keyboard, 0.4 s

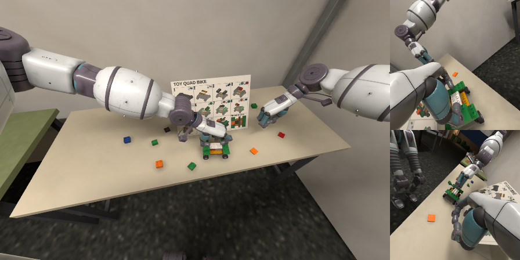R 347 482 430, 0 100 1, -99 0 -16, 0, tips 23 52 131, 33 63 133, 9 55 82. L 99 523 340, 17 99 2, -99 17 -3, 28, tips 25 -23 135, 25 -88 135, 9 -55 93. Base. Head 6 51. Camera 610, 0 77 63, 100 0 0

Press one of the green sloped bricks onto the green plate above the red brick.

R> thumb -2 -13 5 index -2 11 6 middle 0 0 -1 L> r5 z3 thumb -1 -4 -3
